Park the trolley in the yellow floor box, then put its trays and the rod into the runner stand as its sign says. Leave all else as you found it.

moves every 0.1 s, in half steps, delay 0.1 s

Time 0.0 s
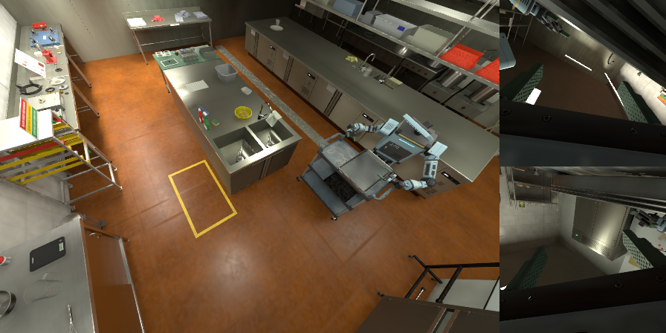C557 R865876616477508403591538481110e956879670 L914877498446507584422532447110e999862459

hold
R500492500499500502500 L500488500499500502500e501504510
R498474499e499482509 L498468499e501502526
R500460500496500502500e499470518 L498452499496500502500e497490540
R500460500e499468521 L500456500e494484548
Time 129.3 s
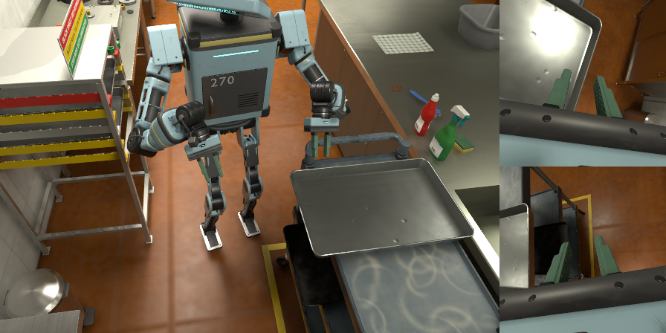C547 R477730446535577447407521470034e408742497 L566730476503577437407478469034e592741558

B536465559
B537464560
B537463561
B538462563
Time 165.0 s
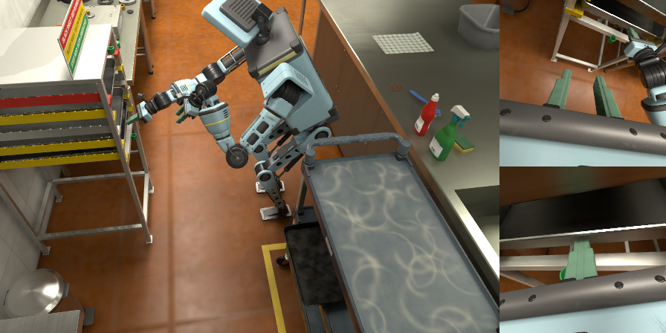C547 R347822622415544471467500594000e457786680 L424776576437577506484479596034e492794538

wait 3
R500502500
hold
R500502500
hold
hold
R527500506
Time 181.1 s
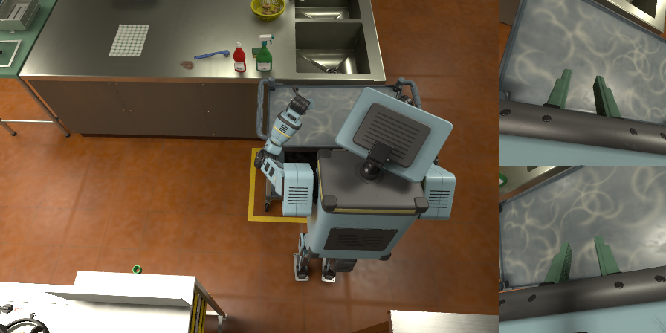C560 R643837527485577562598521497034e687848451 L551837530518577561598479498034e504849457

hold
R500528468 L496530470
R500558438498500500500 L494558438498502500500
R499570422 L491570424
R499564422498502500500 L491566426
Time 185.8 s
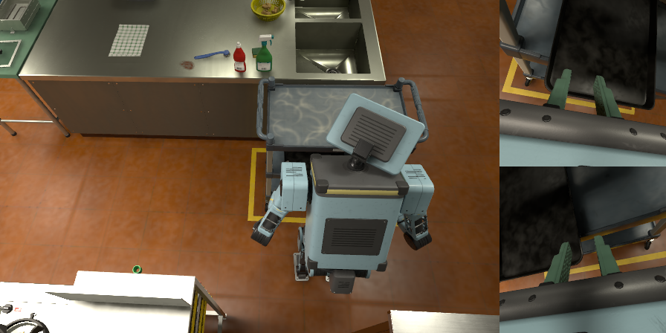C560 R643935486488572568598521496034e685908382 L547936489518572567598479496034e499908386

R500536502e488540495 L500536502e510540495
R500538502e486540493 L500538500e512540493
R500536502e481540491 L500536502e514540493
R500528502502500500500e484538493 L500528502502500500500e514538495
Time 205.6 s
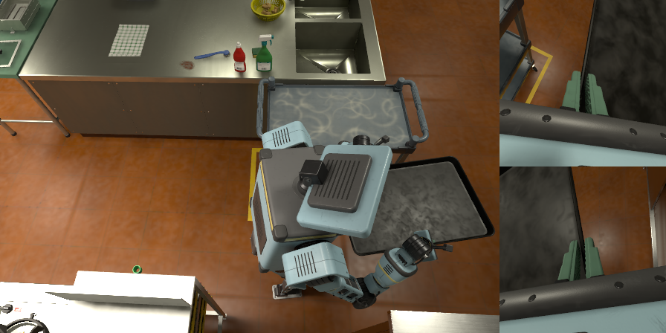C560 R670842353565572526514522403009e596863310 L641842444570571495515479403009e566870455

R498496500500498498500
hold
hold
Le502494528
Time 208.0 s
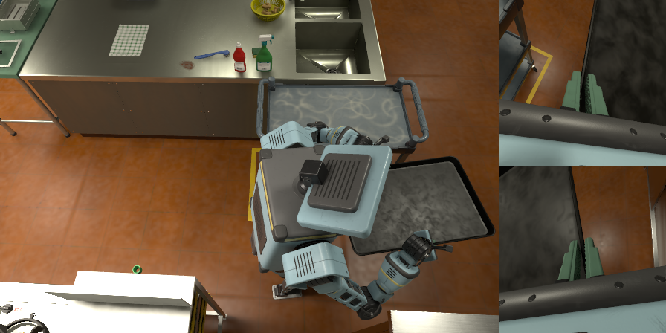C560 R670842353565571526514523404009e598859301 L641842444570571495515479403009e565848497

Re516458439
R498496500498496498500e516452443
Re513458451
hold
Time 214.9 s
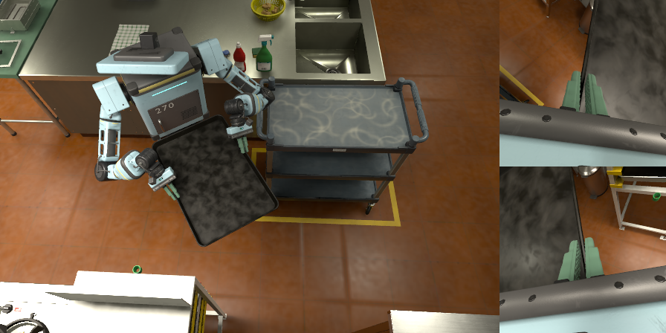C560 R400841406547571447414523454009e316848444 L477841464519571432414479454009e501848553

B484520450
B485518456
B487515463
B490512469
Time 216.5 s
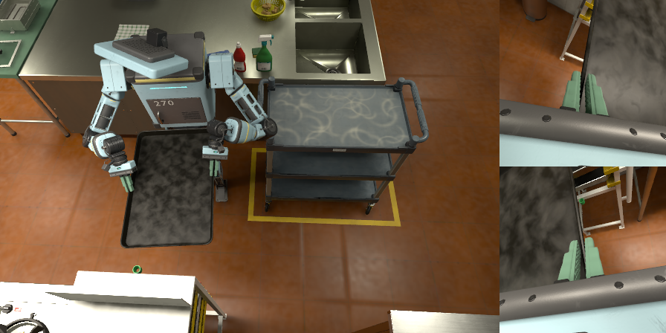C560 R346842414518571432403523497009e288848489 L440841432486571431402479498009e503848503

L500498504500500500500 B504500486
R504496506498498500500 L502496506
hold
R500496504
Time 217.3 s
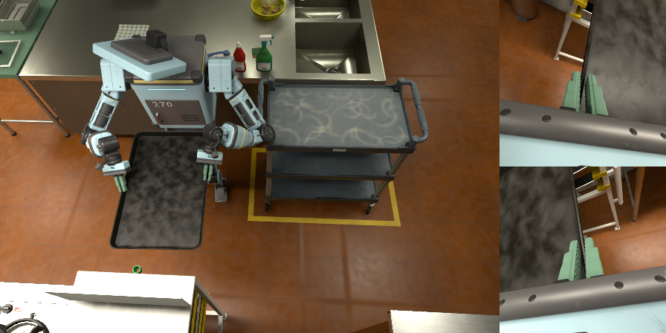C560 R341842414516571431403524501009e285848493 L435842428483571432402479502009e500848494

R500498502498498498500 B504500500
B515500498
B531499496
B544498494
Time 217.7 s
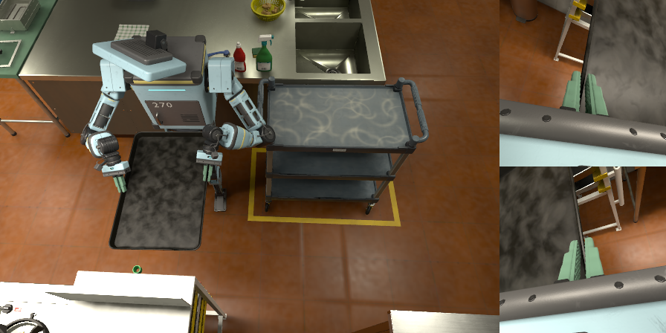C560 R340841412517570430403525502009e285848491 L435841426483571431402479502009e500848491

B548498494
B542499494
R500494506498498502500 B528499496
B511499498
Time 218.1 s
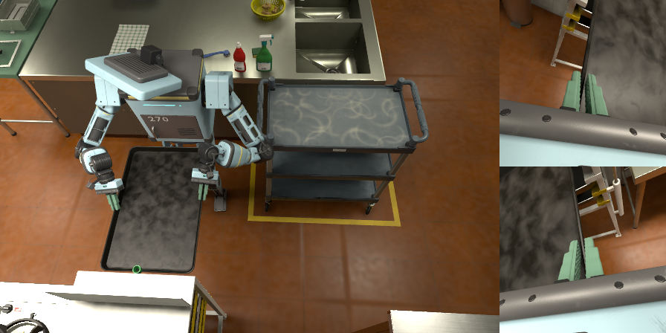C560 R336843391515571431403525504009e282848474 L431842403482572433402479503009e497848470

hold
hold
hold
hold
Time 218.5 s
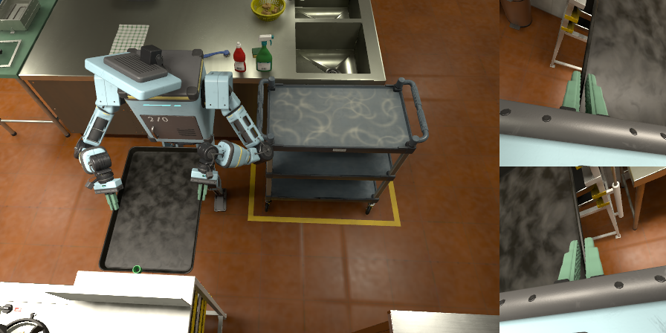C560 R336841392515570430403525504009e282848472 L431841404482571432402479504009e497848467

hold
R500496502500498504500
hold
hold
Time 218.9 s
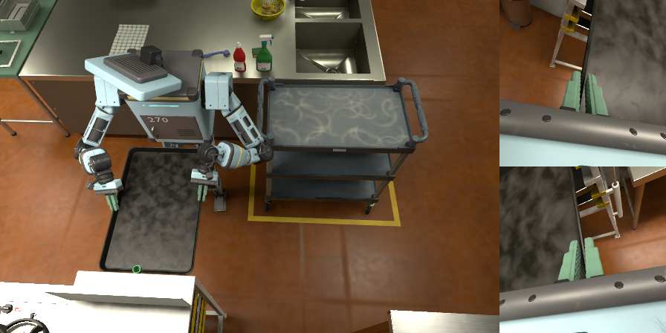C560 R336842392515571431403524504009e282848472 L431841403482571432402478504009e497848467

hold
R500502500 L500502500
R500522502502498502500e512528497 L500520502502500498500e488528499
R500542502504498502500e522558493 L500540502504500498500e478560493
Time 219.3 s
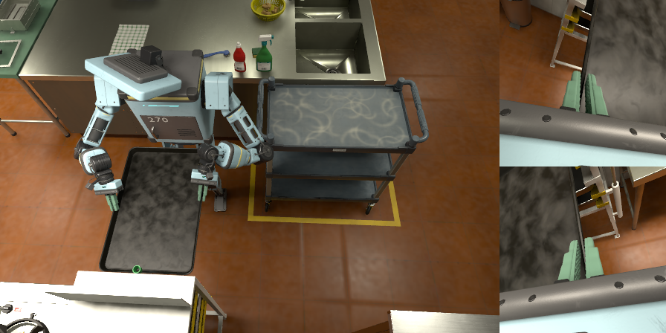C560 R336842391515570431403524504009e282848472 L431842403482571432402479504009e497848467

R500548502e521574485 L500546502e473576488
R498516500496498502500e519560481 L500518500e473564480
R498490502492498503500e519538485 L500494502494500500500e473542486
R498480502 L500484502e482520493
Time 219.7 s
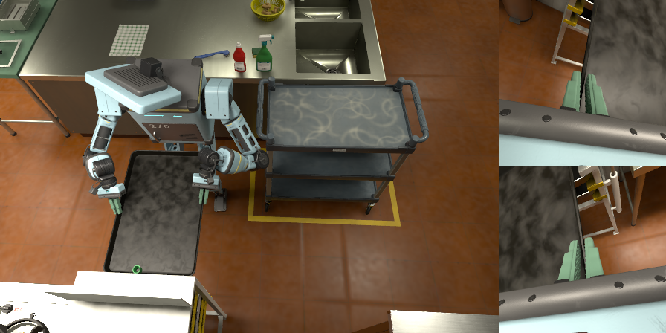C560 R336851392515572432403523504009e287862470 L431851403482573434402479503009e492862466

hold
L502498500500500498500
hold
R500500502
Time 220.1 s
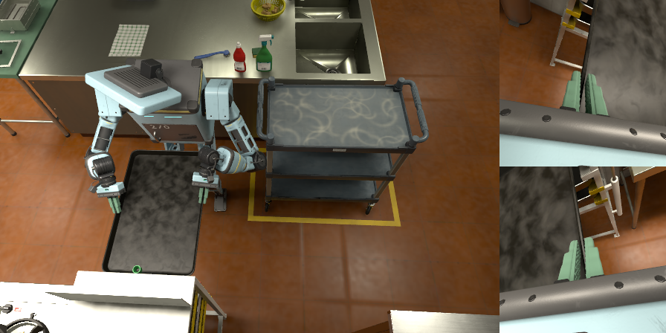C560 R336849392515571431403524504009e289863469 L431849403481572433402478504009e489865465

R500490500 L502490500
R502478498 L502476498e503482480
R502468496498498500500 L500466496e512466469
R502466494 L502462496e522458467
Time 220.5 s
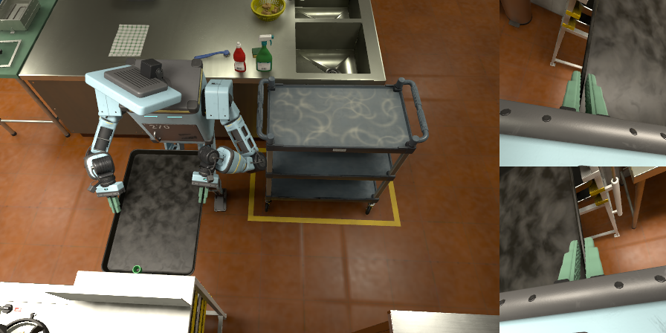C560 R336846391515571431403524504009e289862467 L431846403482572433402479504009e489863463

R501470492 L502466494500500498500e522456469
R501472490 L501468490e522456472
R501478478 L499476478e521456477
R500490462 L498490462e513470483
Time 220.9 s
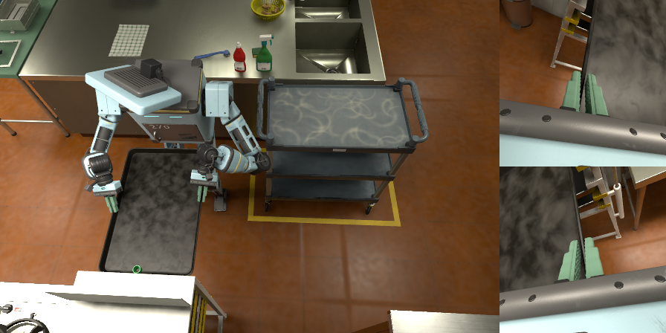C560 R337840389515571431403525504009e290859462 L431839401482572433402479503009e493854456

R499496452 L499496450e501484484
R499498448 L498496446e491490485
R498498434 L496496436498500498500e485490479
R497494416 L495496416
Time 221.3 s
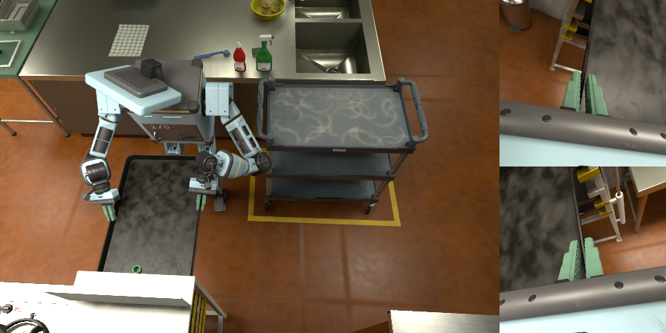C560 R336840378515571431403524504009e292856458 L431839389482572433402479503009e494849453

R498498402 L496498402
R497496398 L495496398
R498496400 L494496400
R498496400 L494496400
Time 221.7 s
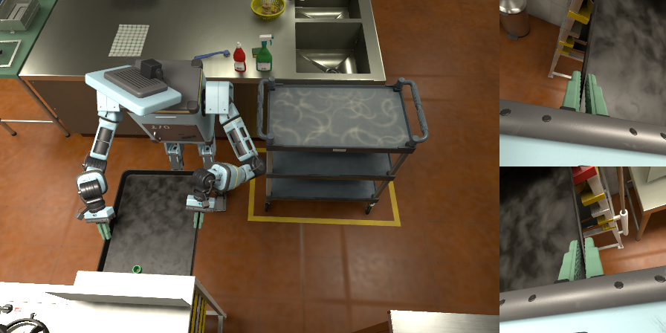C560 R335840356515571431403524504009e298849450 L430839368482572433402479503009e488846446

R499494400 L494494402e450476463
R499496400 L494496402
R499498416 L494500414
R500502440 L494502438
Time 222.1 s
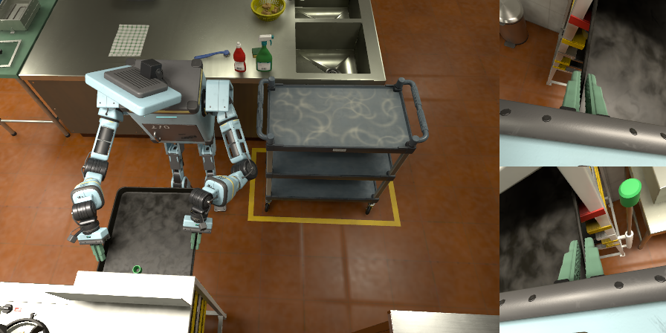C560 R334840334515571431403524504009e307837440 L429839346483572433402479503009e478840438

R501506460 L495506460
R502506468498498502521 L496506470
R503506478500500500500 L497506480
L497502492
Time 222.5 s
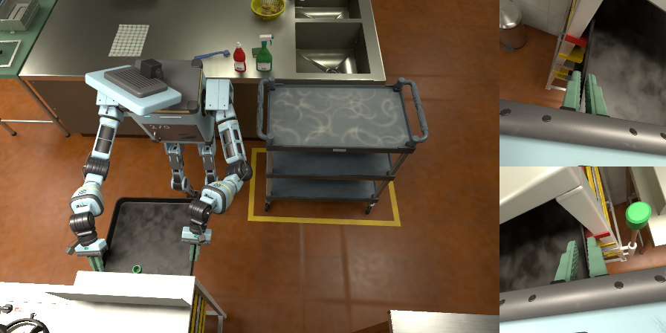C560 R334841325515570430403524503023e313828436 L429841337482571432402479504009e472836435

hold
hold
R499488508 L497496486
R501468518500500500496 L497498460
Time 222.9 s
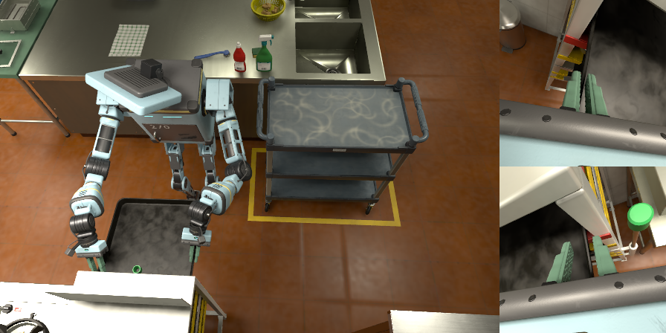C560 R334842325515571431403524504030e314826435 L429841336482571432402479504009e472836435

R509464540500498502500 L494496444
R518478565500496506492 L488496441
R526492585501494508500 L489498449
R534494596501494508495 L489496459
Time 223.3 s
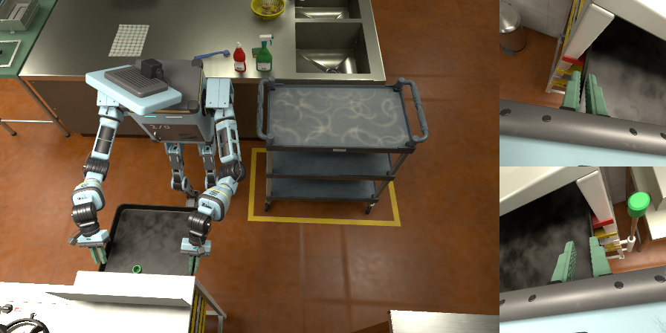C560 R337836335514571431402521502021e310831437 L429842325483572433402480504010e465829431

R537498602501494510500 L490494473
R537500602501492510496e478538526
R537500604503492510500e479532523
R537500602503492510496 L494498498
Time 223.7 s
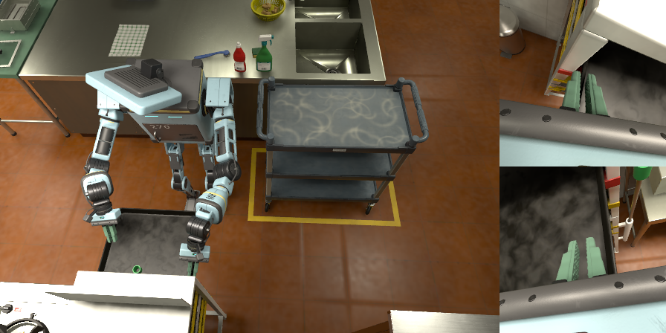C560 R345835357512572431401514497012e305843444 L429841321483572433402480504009e460824429

R539500604503492510500
R539498604501494510500
R539498604501494510500
R539498602503492510493e496500502
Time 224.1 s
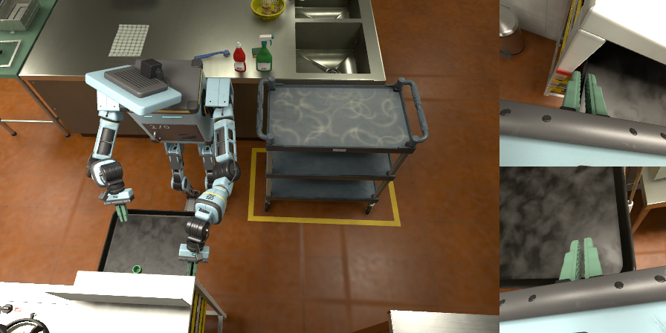C560 R353835379510573432401507492007e303848448 L428841321482572432402479504009e460824428

R536508590501494508500e478484497
R529522570499496508500e466480500
R517542541496496504500e461490511
R507556510492498501500e461508523
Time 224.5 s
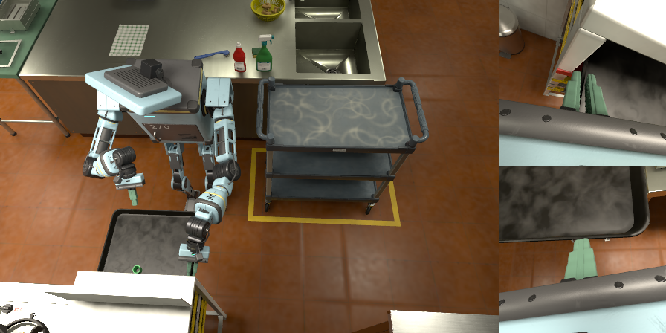C560 R360837396508572432401500488000e299847448 L428841321482572432402479504009e460824428

R501552484492500499500e475518524
R500526468
R500508470
hold
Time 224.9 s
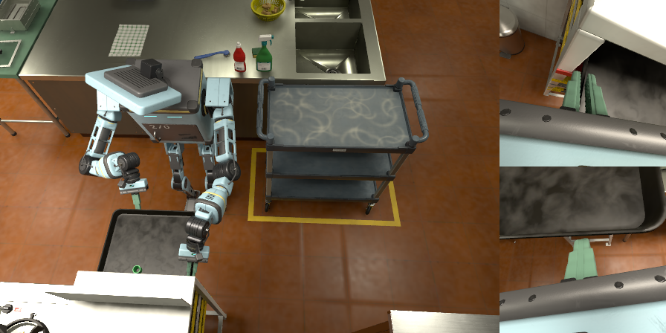C560 R361846392509569428401500488000e294849452 L428841321482572432402479504009e460824429

R500500498
hold
L500496500500500498525
R500498494498498500500 L500500500500500500500
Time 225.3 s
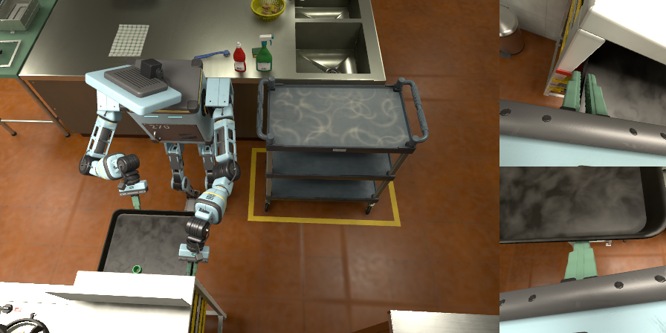C560 R361846392509569429401500488000e294849452 L428841321482572432402479504009e460824429

R497498484
R496500470498498500500 L501496512
R497498452496500500500 L502476530
R498496440494500498500 L505464546
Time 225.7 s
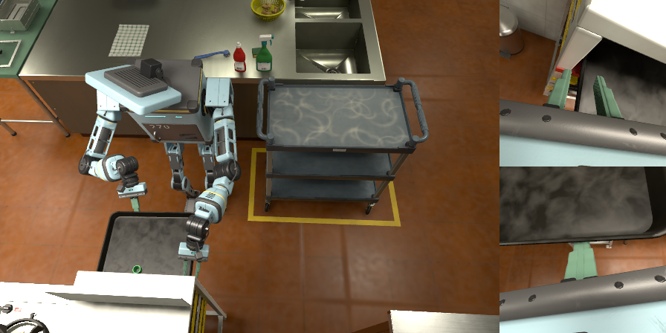C560 R360846388510569428401500486000e294848452 L428840323482571432402479504034e460824429

R498496432492500499500 L506460556
R497496422492500499500 L505474570502500500500
R496498414492500499500 L503496584504500500500e552540525
R496498408490500499500 L504516596e556548532
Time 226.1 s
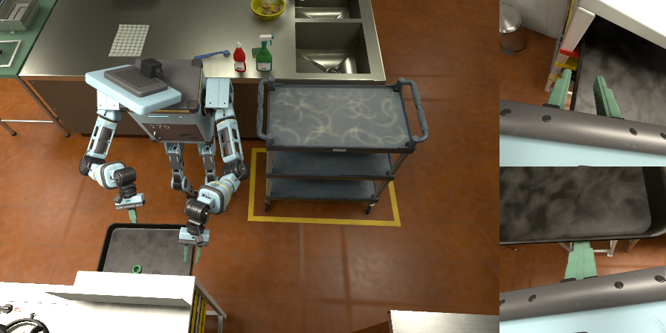C560 R360846373511565425401500486000e296847449 L429833336482572432402479504034e469830432

R498498406490500499500 L505526602506502500500
R498496404490500499500e525476476 L505530606506502500500
R498498404492500499500 L503532604506502500500
R496500406492500499500 L503532602
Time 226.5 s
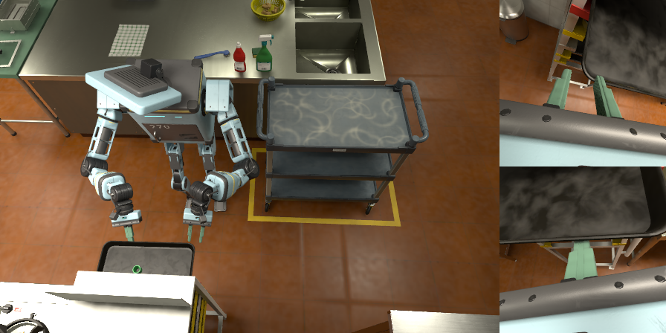C560 R359846353511561421401500486000e301843445 L429838358482573434402480504034e480841440

R496500406490500499500 L505532606506502500500
R498500408490500499500 L505532604
R498500406492502499500 L503530604506500500500
R499500418494500498500 L504528594506500500500
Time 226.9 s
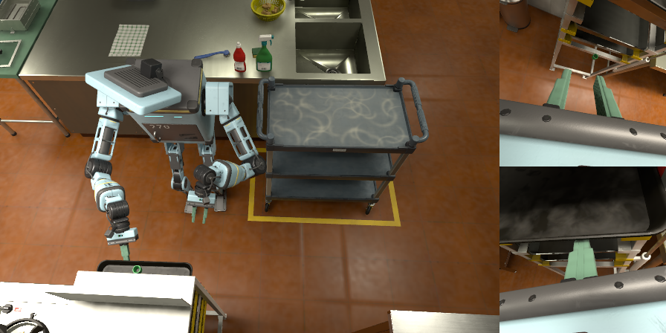C560 R358846333512556418401500486000e309838440 L430844381482575436402480504034e488850450

R498500436494500500500 L503526582506502500500
R499500454 L502520562
R500502464 L503514544
R498502470 L502508526
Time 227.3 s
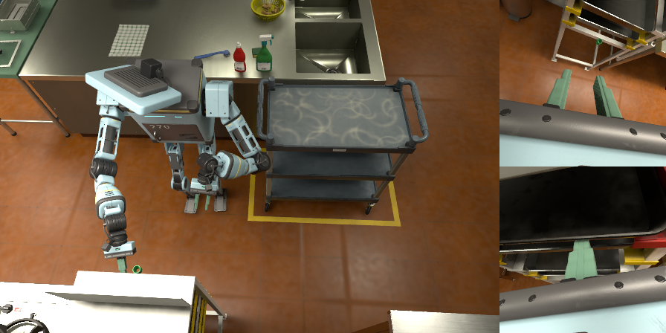C560 R358846321511553416401500487000e319830436 L431849397481577439402480504034e493855458

R499502478 L501504508502500500500
R499502488
R500500494
hold
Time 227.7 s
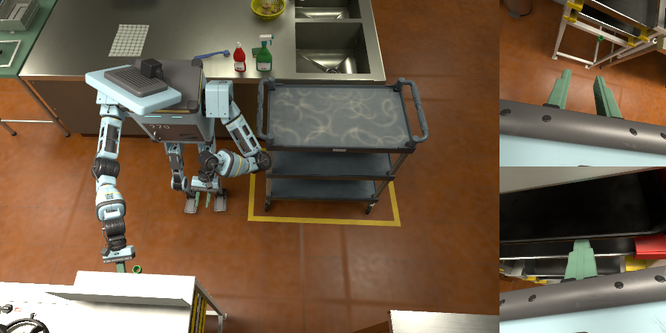C560 R357846317511553416401500486000e324826434 L431849399481577439402480504034e494856459

hold
R502500528
R502500558e437548520
R497504580502500498500e426554527
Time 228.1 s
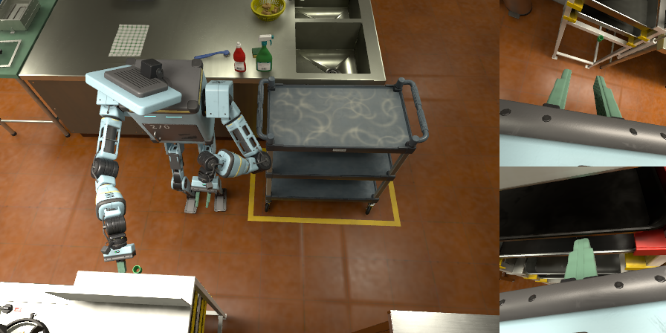C560 R358846321511553416401500487000e321828435 L431849399481577439402480504034e494856459

R492504593504502498500e428552533
R486504599508502495510e432548536
R480506597512504493500e438538534
R474506596514504493519
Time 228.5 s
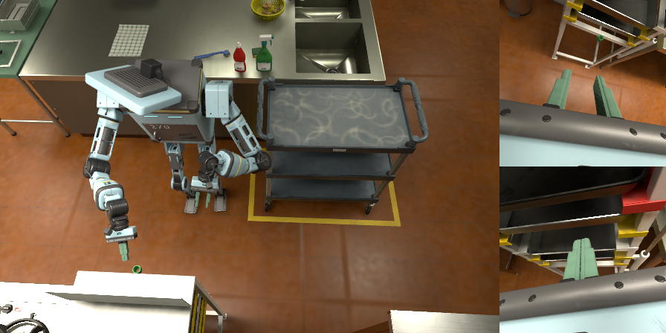C560 R356846341512555418401503488007e306839442 L431849399481577439402480504034e494856459

R470508598516506493500
R468508600516506493508
R469508602516506493500
R469508604517506491508e446516540
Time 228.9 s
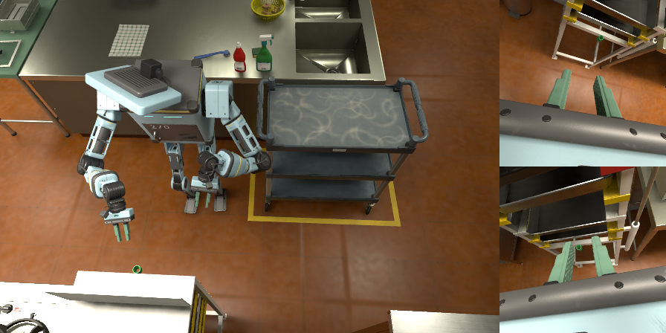C560 R350847362511563423401509493027e294846449 L431849399481577439402480504034e494856459

R469506602517506491500
R467508602518506493509
R467508604518506493500
R467508604517506491508
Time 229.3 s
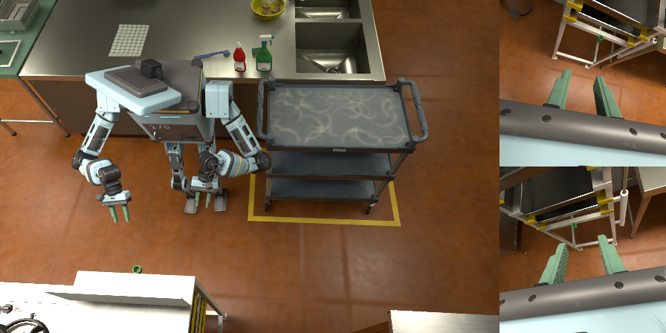C560 R343848384512571430401516498044e283849458 L431849399481577439402480504034e494856459

R469508602517506491500
R473506584514504493500
R487504545508502497500
R497502514
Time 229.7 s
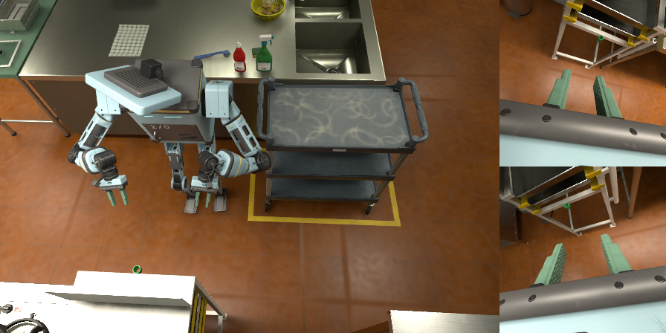C560 R337849402514576437402521503052e275851468 L431849399481577439402480504034e494856459

hold
hold
hold
R485502461486500503500
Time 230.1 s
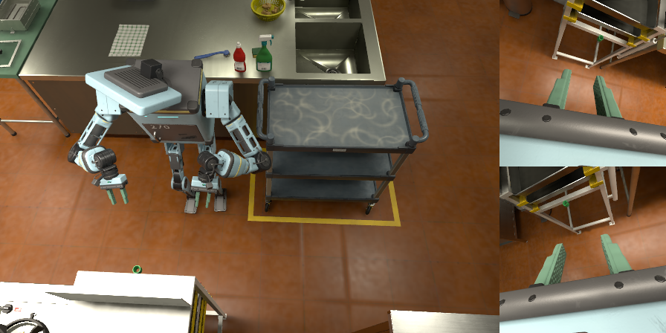C560 R337850403514577438402521504052e274851468 L431849399481577439402480504034e494856459

R473504420472502506500e487498515
R466506402466502508500e489500515
R468502402464500508500e495504512
R468504406464500508500e501510510
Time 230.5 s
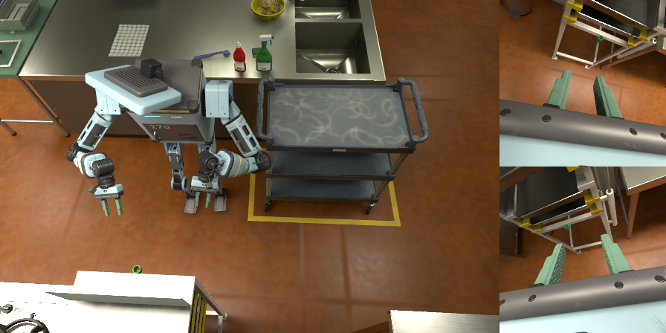C560 R332850387510564424402517501052e273851470 L431849399481577439402480504034e494856459

R466502404462502506503e504512506
R466502404464502506500
R468500406464500508500
R468500406462500508500
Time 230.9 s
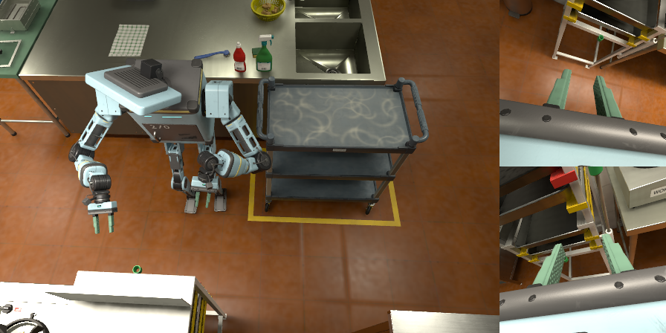C560 R325851366507543410401512498055e274853471 L431849399481577439402480504034e494856459

R468502408464502506500
R468500408464502506500
R468498408464502508500
R468498408464502508500
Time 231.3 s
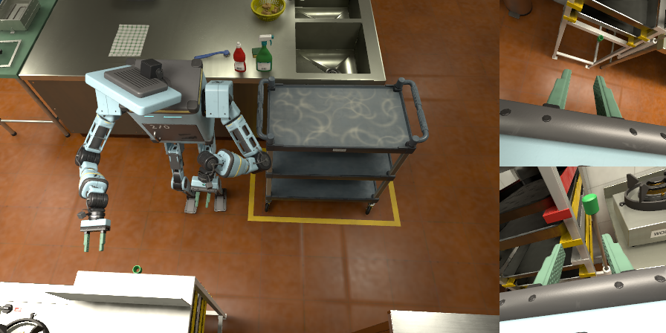C560 R318851346505519402400505496055e281857468 L431849399481577439402480504034e494856459

R470500416466500508500
R483502449478500505500
hold
R500500500
